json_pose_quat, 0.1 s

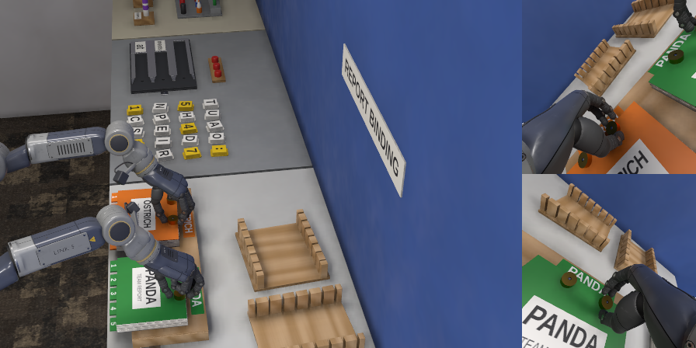R 509 -182 929, -1 0 -100, 100 -2 -1, 27, tips 13 27 124, 25 66 125, 8 71 127, -9 42 57, -22 40 52. L 507 77 930, 0 0 -100, -96 27 0, 23, tips 24 -29 124, 25 -69 126, 4 -66 125, -9 -40 57, -22 -41 52. Base. Camera 521 -1451 2135, 11 81 -58, 99 -13 0
{"right": {"position": [0.509, -0.182, 0.929], "rotation": [0.002, -0.714, -0.700, 0.002], "gripper": 0.027, "thumb": [0.013, 0.027, 0.124], "index": [0.025, 0.066, 0.125], "middle": [0.008, 0.071, 0.127], "ring": [-0.009, 0.042, 0.057], "little": [-0.022, 0.040, 0.052]}, "left": {"position": [0.507, 0.077, 0.930], "rotation": [0.001, 0.603, -0.798, -0.001], "gripper": 0.023, "thumb": [0.024, -0.029, 0.124], "index": [0.025, -0.069, 0.126], "middle": [0.004, -0.066, 0.125], "ring": [-0.009, -0.040, 0.057], "little": [-0.022, -0.041, 0.052]}, "base": [0.000, 0.000, 0.000]}

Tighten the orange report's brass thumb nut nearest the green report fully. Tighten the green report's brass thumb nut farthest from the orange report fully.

{"right": {"position": [0.510, -0.183, 0.930], "rotation": [-0.001, -0.578, -0.816, -0.003], "gripper": 0.032, "thumb": [0.015, 0.024, 0.124], "index": [0.024, 0.069, 0.125], "middle": [0.007, 0.070, 0.126], "ring": [-0.010, 0.041, 0.064], "little": [-0.021, 0.039, 0.056]}, "left": {"position": [0.506, 0.078, 0.930], "rotation": [0.001, 0.735, -0.678, -0.001], "gripper": 0.029, "thumb": [0.016, -0.025, 0.125], "index": [0.024, -0.068, 0.126], "middle": [0.006, -0.069, 0.126], "ring": [-0.009, -0.040, 0.062], "little": [-0.021, -0.039, 0.058]}}
